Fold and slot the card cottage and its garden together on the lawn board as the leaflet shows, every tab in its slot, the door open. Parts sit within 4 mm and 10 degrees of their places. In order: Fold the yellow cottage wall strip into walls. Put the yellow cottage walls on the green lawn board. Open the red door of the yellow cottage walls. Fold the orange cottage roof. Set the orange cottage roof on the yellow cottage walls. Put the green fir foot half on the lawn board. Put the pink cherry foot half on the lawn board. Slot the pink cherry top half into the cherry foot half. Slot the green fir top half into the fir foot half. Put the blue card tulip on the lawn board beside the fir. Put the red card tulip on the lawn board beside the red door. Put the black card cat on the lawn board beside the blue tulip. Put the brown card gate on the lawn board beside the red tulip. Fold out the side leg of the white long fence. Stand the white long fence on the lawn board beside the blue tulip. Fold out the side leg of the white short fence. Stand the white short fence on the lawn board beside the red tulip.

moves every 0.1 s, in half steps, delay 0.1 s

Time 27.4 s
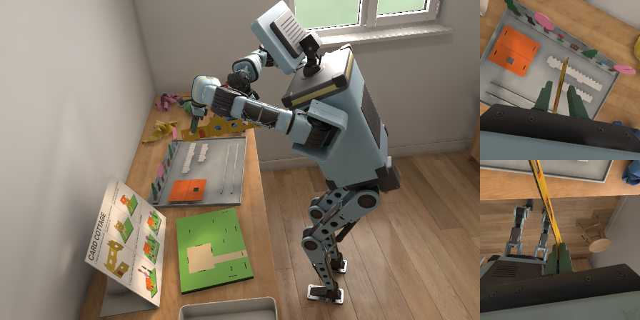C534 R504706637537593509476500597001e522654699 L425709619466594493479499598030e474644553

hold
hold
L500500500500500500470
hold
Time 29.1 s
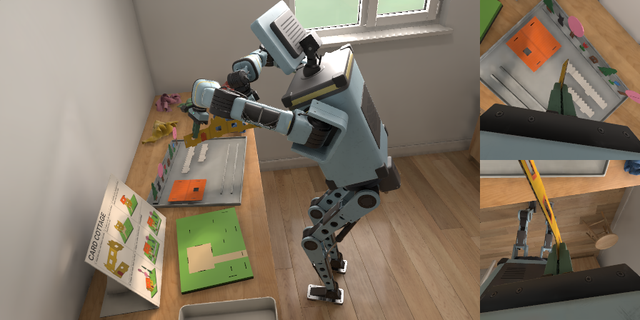C534 R504706636537593505487500599001e522654700 L429710608471594483447499585002e473642548

R499500497498510499500 L522500469500468500500
R500500496498510499500 L522500472500468500500
R499500497500510500500 L523500474500468500500
R498500499500510500500 L526502474501464498500e504488490
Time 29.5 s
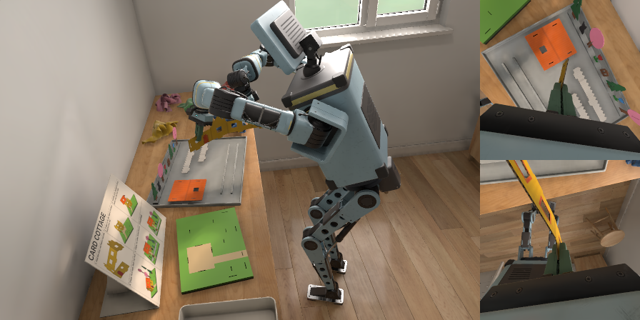C534 R504706636538593502495500600001e523654700 L434710601476594476428499570002e474640544

R496502502500512500500 L532502471501456498500
R491502504500516500500 L542504470500442500500
R487504506498520499500 L551504468500430500500
R487504506497522501500 L555504473500424500500
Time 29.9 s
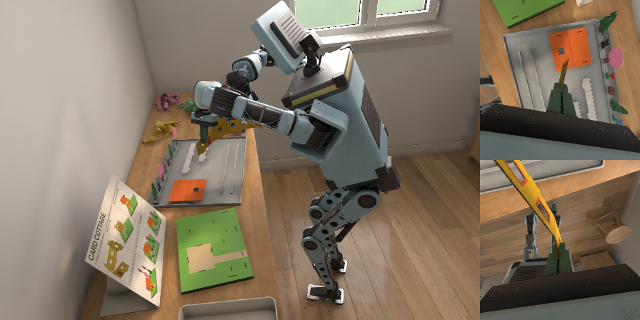C534 R503706636538593498506499600001e524655702 L443711594488594469406499535002e474638541

R489504507499522502500 L560504483500422500500e503492488
R487504506500520500500 L562504491501422498500e504490490
R486504508498520499500 L559504499501422498500e503492492
R486504508498520499500 L555506510502422501500e503494492
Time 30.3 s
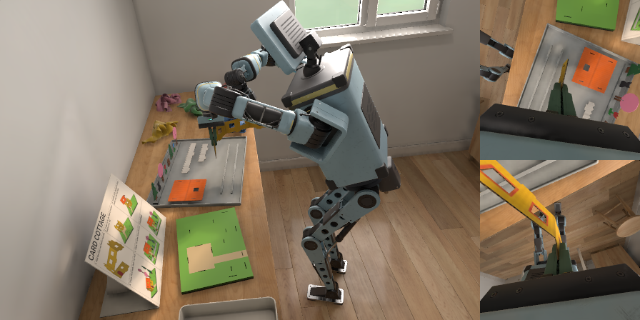C534 R500707637537593492522500597001e525655704 L456712591508594467403500477002e475636539

R486504508500522500500 L551506520502422501500e501496494
R484504507498522499500 L545504526502422501500e500498496
R482504506497522501500 L539504531502424501500e503494499
R484506507498520499500 L531506541502424501500e503494502
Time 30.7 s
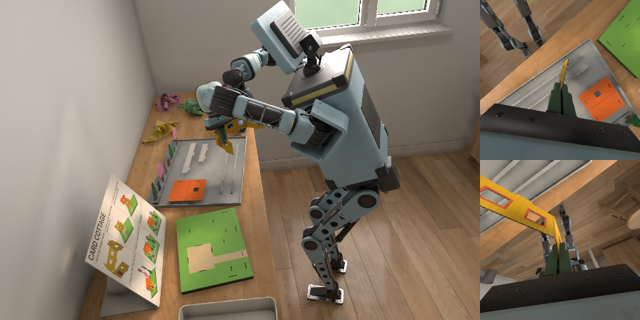C534 R497708639535593487536500593001e526656705 L465712594524594475427500432002e475636538

R483502508498520499500 L524504545502422501500e502496501
R483502508498520499500 L515504547502422501500e503492502
R483504508498520499500 L510506549502424501500
R484504507498520499500 L504506550499424502500e498504499
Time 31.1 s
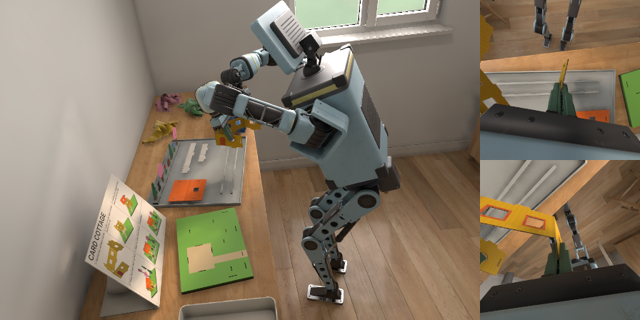C534 R493709641532593482550500587001e527656707 L471713604534594493477501403002e476635539

R484504507498518499500 L497506550499422502500e498504499
R483504508498518499500 L488506549501422503500e503494502
R483502508498518499500 L482504548501424503500e507486507
R486502508498516499500 L478504543499426502500e502496504
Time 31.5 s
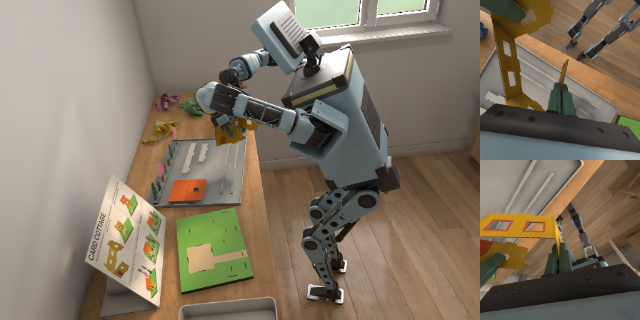C534 R489710643529593476563500577001e529657708 L470714616532594515541501409002e476634541

R486502508498514499500 L472504537500428500500e501498503
R488502504500510500500 L476504527500444500500e506490506
R492500502499508502500 L482502517501462503500e504492505
L493502507499480502500e500500500
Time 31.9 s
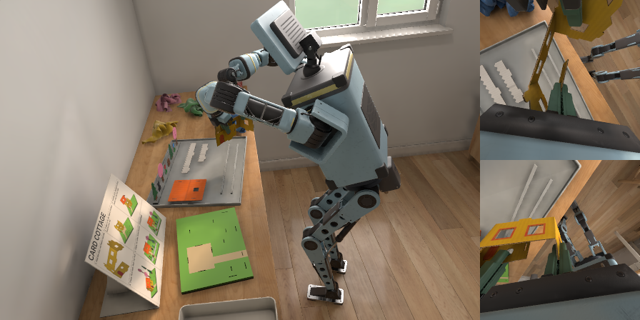C534 R486711644527593474570500571001e529658709 L465715624522594528578500437002e476633541

L498500503
hold
L502500497500502500500
R499496497500502500500 L518500490500514500500e495508485
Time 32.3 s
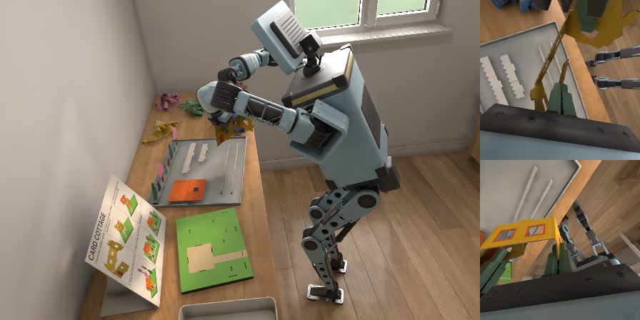C534 R486711644527593473571500570001e529658709 L464715624520594528581500442002e476634541

R499496494 L538498481502526501500
R498494492500504500500 L556498474500534500500
R497492489 L568494474500538500500
R500492488497498501500 L572494483499528502500
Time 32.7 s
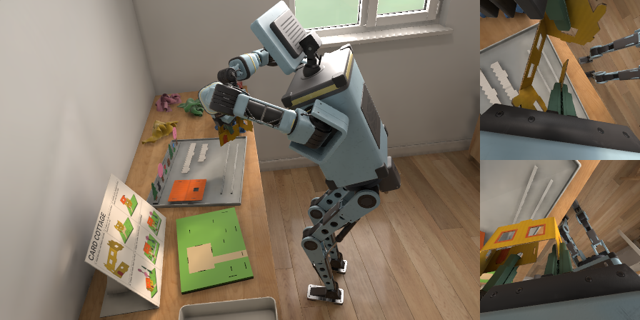C534 R486710643526593473572499569001e529657709 L472714621524594525570501429002e476634537

R498492487497492501500 L572494498499516502500
R501492491498492499500 L554496508500500500500
R501492491498494499500 L532496513500492500500
L515498509500492500500
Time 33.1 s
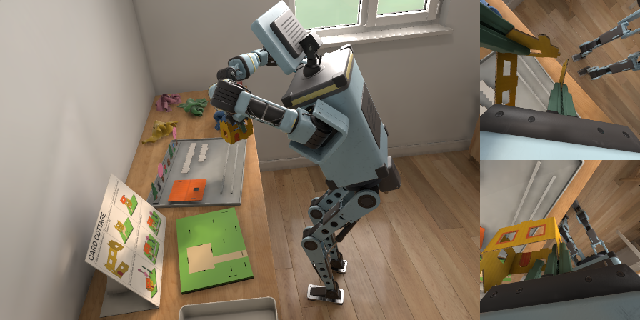C534 R486709641527593474570500572001e527657707 L486713619527594522561501421002e478630537

hold
hold
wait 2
R498498499498502499500 L500502504500498500500
R498498499498506499500 L502502508500494500500
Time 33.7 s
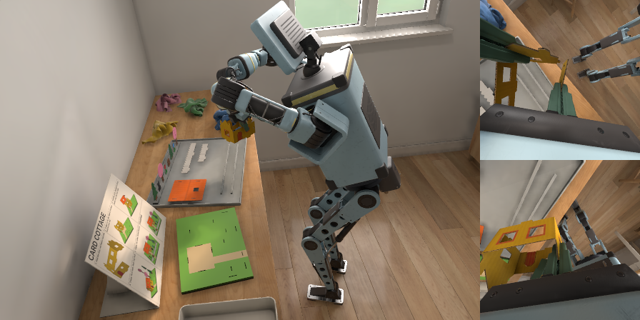C534 R486708640527593474569500573001e527656706 L488712620526594523564501423002e479629538

hold
hold
hold
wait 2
L498502503500496500500
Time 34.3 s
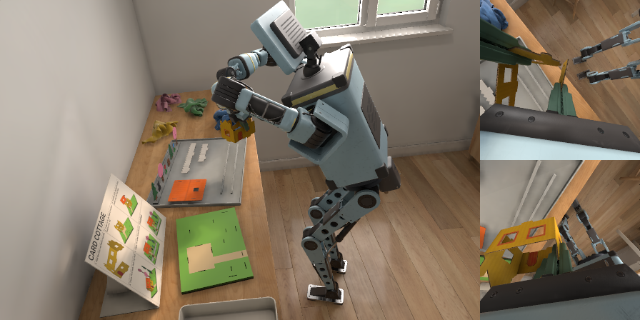C534 R486708640527593474571500571001e527656707 L488712621526594523566501425002e479629539

R499498497498502499500 L497502505500494500500
L497502505500492500500
L497502505499490502500
L497502505499492502500
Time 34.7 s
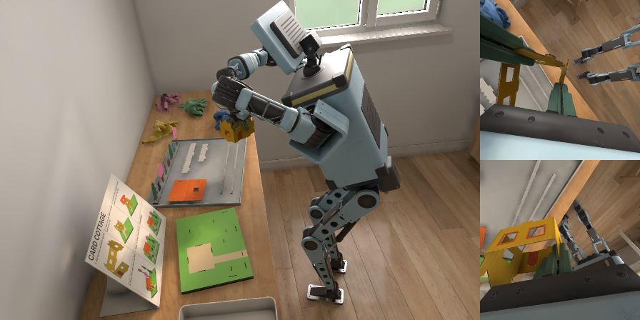C534 R485708640527593473571500570001e527656707 L488712622525594524569500427002e479628539

L498502503500494500500
hold
hold
hold
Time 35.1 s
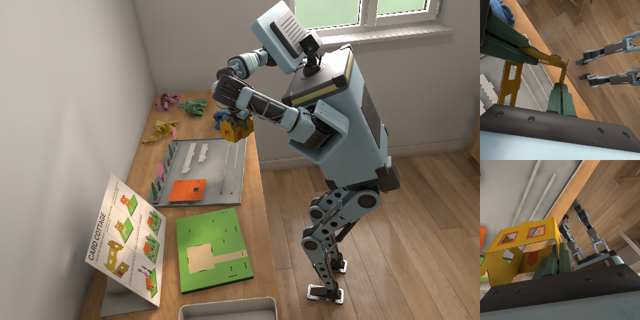C534 R485708640527593473571500570001e527656707 L487712623524594525572500431002e479627540

hold
hold
R500500500500500500515
hold
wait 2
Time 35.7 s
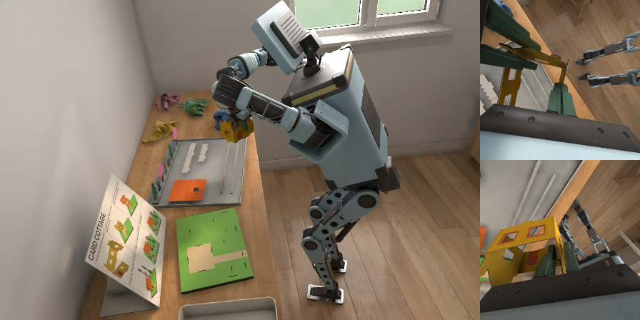C534 R485708640527593474571499570016e527656706 L487713623524594525572500431002e479628540

R498488503e503486499
R492470509
R487454513
R486450515
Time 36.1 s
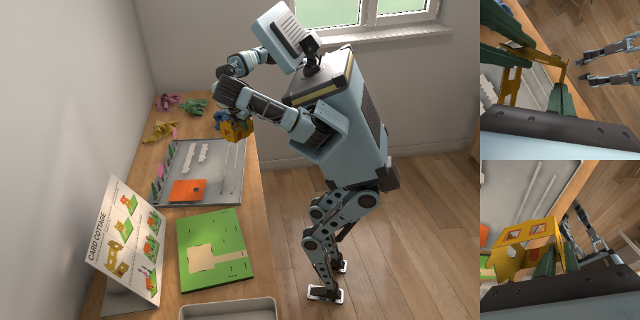C534 R484704641527593473571500570016e527654706 L487713623524594525572500431002e479628540

R487454513
R489464510
R491478506
hold
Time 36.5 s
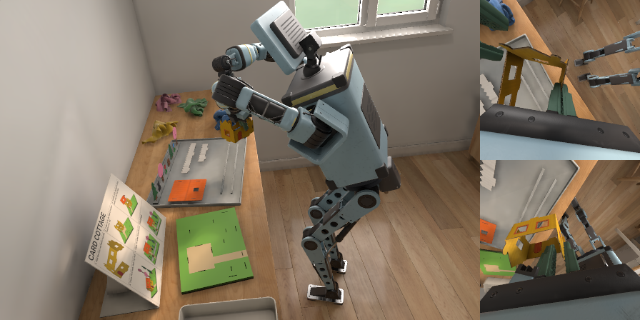C534 R482695644527593473571500570016e528650705 L487713623524594525572500431002e479628540

R500498500
hold
hold
hold
R500486512500500500514 L497502489500498500500
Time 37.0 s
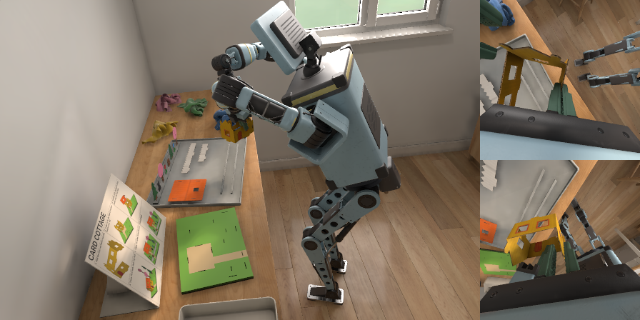C534 R481694644527593473571500570016e527650705 L487713623524594525572500431002e479628540

R503474525 L492502474500494500500e497502470
R525490546 L487504449500490500500e489518439
R549514566 L483506426500486500500e488528410
R559526576 L477510408500482500500e493534390
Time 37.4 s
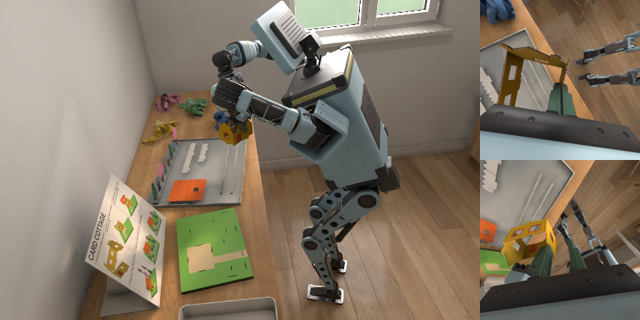C534 R484691649527593473571500570030e531649709 L486713617523594526575501434002e478629533

R560528577500500500500 L473510396499480502500e505536378
R557526571 L471510390500478500500e515548373
R549524561 L472512389498478499500e525556372
R535516545 L472512389498478499500e537556379
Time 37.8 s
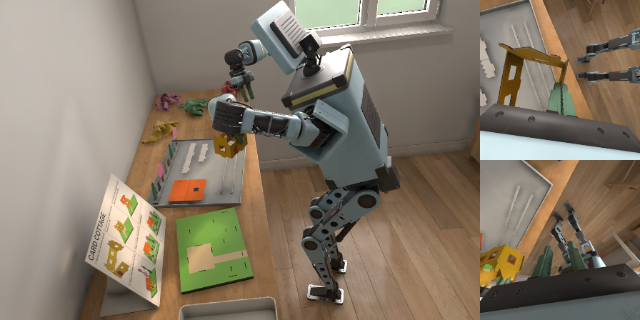C534 R497697666526593473571500570030e546653723 L480715595518594530584501446002e479638506

R522510530 L470512389499480502500e549556387
R512506515 L470512389500480500500e559560393
L470512389498478499500e566562405
L471512388498478499500
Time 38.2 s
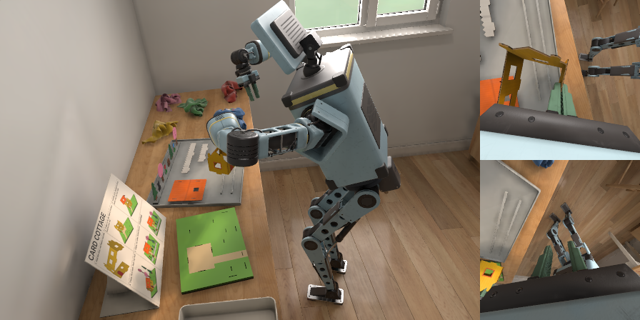C534 R502700673526593473571500570030e553655727 L473718567513593533593501463002e494654475

L471510388497480501500
L470508389499480502500
L470512389498478499500
L468512388498478499500
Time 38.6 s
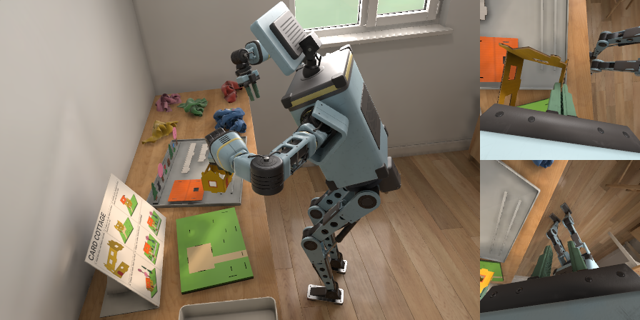C534 R502700673526593473571500570030e553656727 L468720546507594534597501476002e507664463

L468510388498478499500
L468510388500478500500e558530475
L468510388499478502500
L469510387497478501500
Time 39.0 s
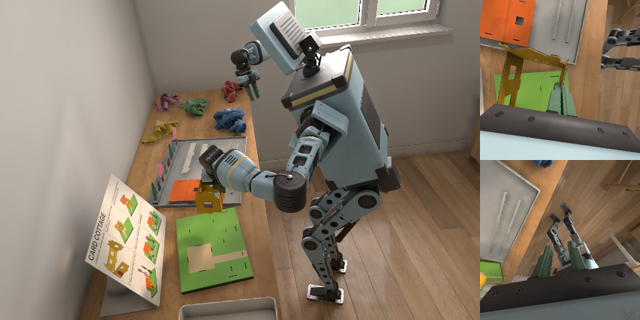C534 R502700673527593473571500570030e553655727 L461723521502594535600500493002e522673456

L471512388498480499500
L468512388500480500500
L469512391500478500500
L473516403498480499500e510510499
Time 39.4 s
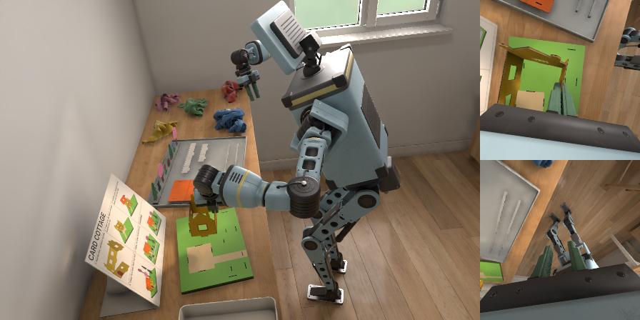C534 R502700673527593473571500570030e553655727 L455726496497594535600500509002e530677453

L479524424497486501500
L485538453499492502500
L492550479500496500500
L497548493
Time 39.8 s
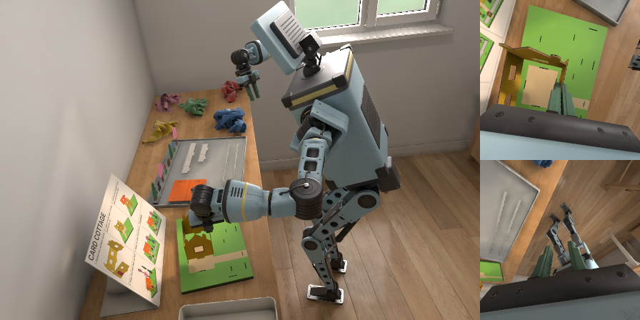C534 R502700673526593473571500570030e553655727 L451733479493594534598500520002e531678453

L498538499
L500522500
hold
hold
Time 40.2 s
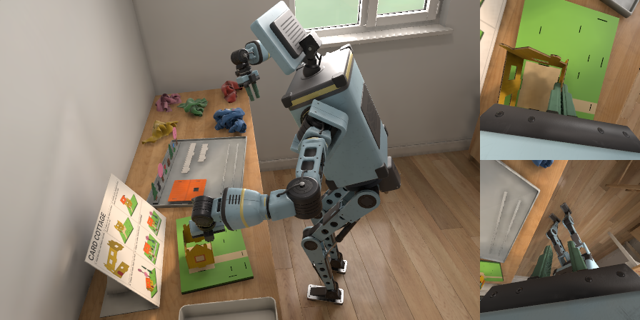C534 R502700673526593473571500570030e553655727 L451740478493594534598500521002e530677453

hold
hold
L498504499
L498508499499500502500
L498510499
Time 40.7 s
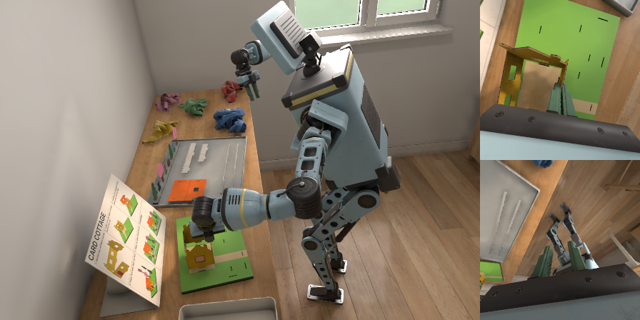C534 R502700673526593473571500570030e553655727 L450740478493594534598500521002e530677453

L499512497
L499514497500502500500
L498516499
L500514500
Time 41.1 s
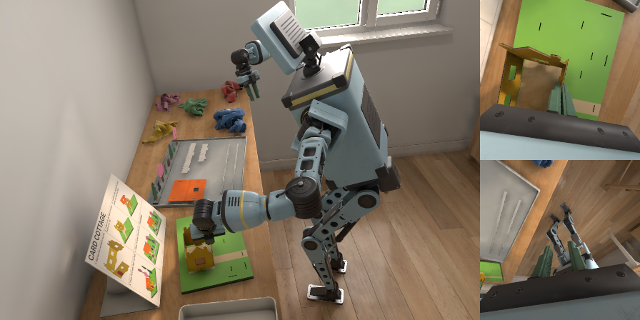C534 R502700673527593473571500570030e553655727 L450744478493594534598501520002e529677454

L500512500
L500514500
hold
L500506500
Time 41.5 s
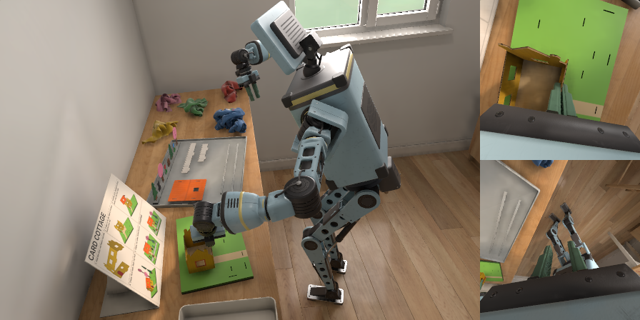C534 R503700673526593473571500570030e553655727 L450745478493594534598501520002e529677454

hold
hold
L500506500500500500533
hold
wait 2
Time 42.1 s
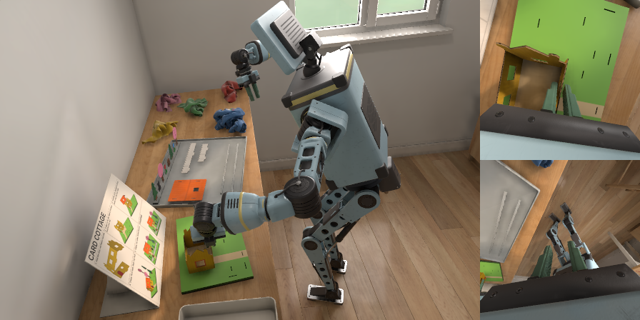C534 R502700673527593473571500570030e553655727 L450746478493594533598501520027e529677454

hold
hold
L500498496496500495520
L505496489488502485500
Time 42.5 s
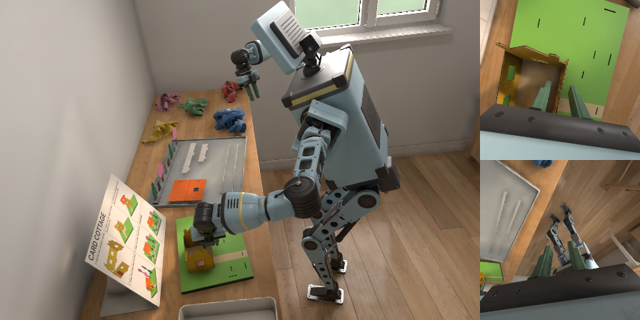C534 R502700673526593473571500570030e553655727 L450746478493594533598500520036e528676454

L505494484484502481500
L505494484482502480500
L506494483480504478500
L509494482480504478500
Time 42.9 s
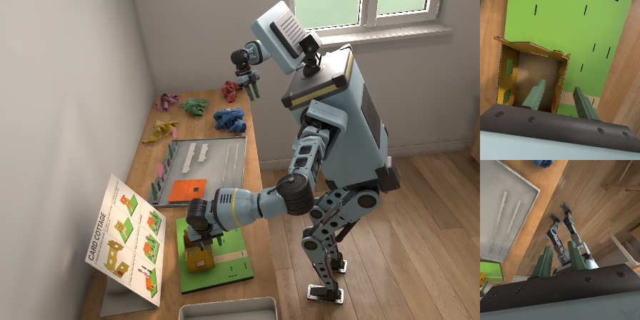C534 R502700673526593473571500570030e553655727 L452745474507597522598489519055e521673456

L506492483480502478500
L506492483480502478500
L505492484482504480500
L507494485483504482500
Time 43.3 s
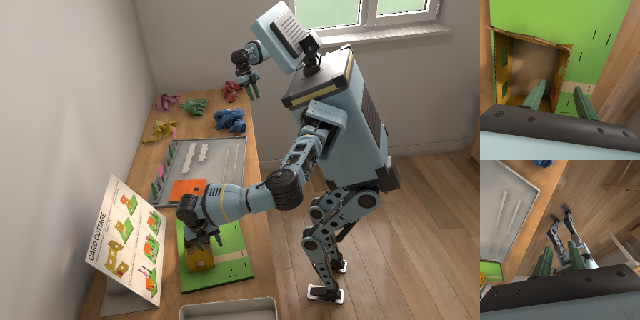C534 R502700673526593473571500570030e553655727 L453743471522597509595477519055e515671458

L505496489489502488500
L501498494494500494500
hold
hold
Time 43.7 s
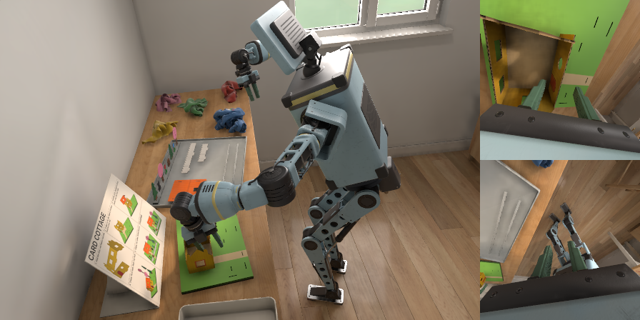C534 R502700673527593473571500570030e553655727 L454742469531595500593470520055e511670461

hold
hold
L507516500501500494500
L513532498502500489500
L514534500500500488500
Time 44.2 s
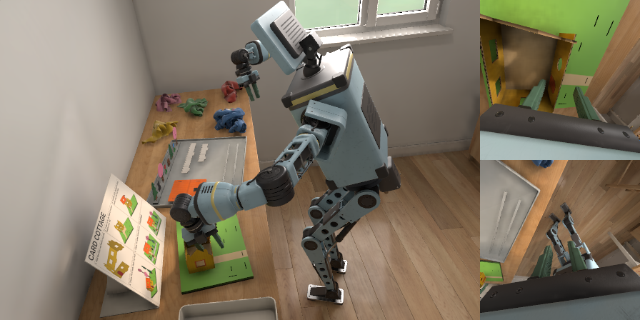C534 R502700673526593473571500570030e553655727 L455745469534594501592467520055e510670461

L512524500502500489500
L512512500501500491500
L509504501501500491500
L508500503501498491500
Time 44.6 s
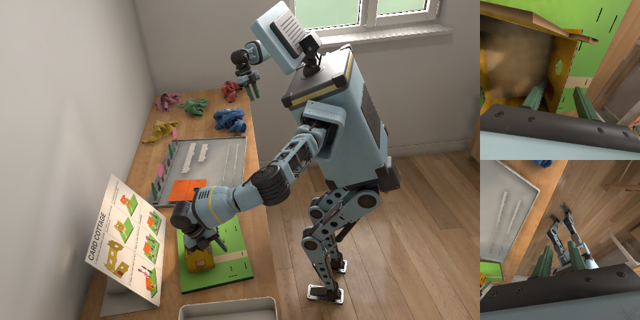C534 R502700673527593473571500570030e553655727 L457749469541591501589460519055e507671463

L509500501501498491500
L509500501501500491500
L511500502501500491500
L512500503501500491500
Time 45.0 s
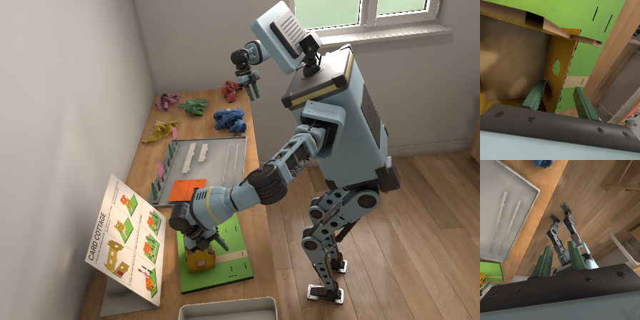C534 R502700673527593473571500570030e553655727 L459749469547588502586453520055e504671465

L513500501499500490500
L510500499498498492500
L508500498497498493500
L506500499494500494500
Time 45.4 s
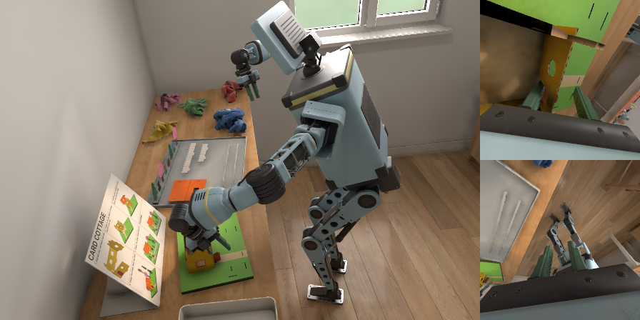C534 R502700673527593473571500570030e553655727 L461749469552585502583449521055e503671465

L506500499493500496500
L506500499493500496500
L505500496493500496500
L504500498493500496500
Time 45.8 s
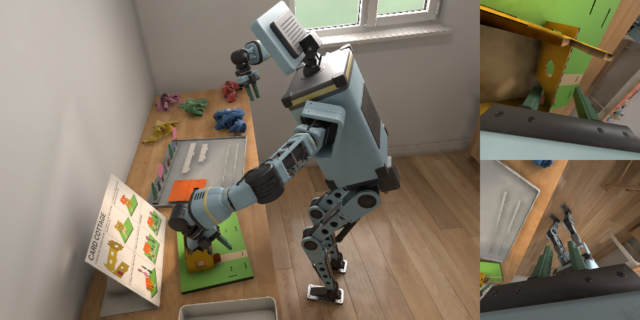C534 R502700673527593473571500570030e553655727 L462749469555583497581447523055e502671466

L504500498493500496500
hold
hold
hold
